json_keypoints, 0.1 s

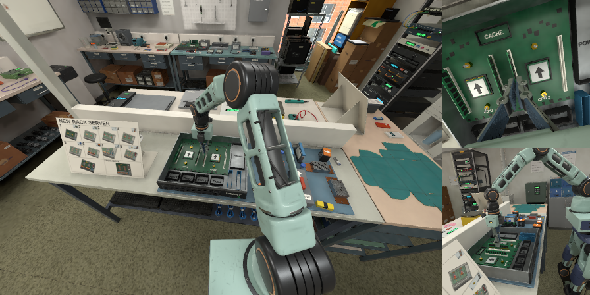R 554 215 69, 0 0 -100, -14 -99 0, 2. Base. Head -1 47. Camera 0 134 696, 68 -1 -73, -2 -100 0
{"arm": {"points": [553.9, 215.2, 189.3, 555.4, 226.3, 69.3, 552.2, 204.4, 69.3]}, "base": [0.0, 0.0, 0.000], "head": [-0.018, 0.820]}

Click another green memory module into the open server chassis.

{"arm": {"points": [553.7, 214.1, 177.6, 555.1, 224.2, 57.6, 552.2, 204.4, 57.6]}, "base": [-0.2, -0.1, 0.000]}
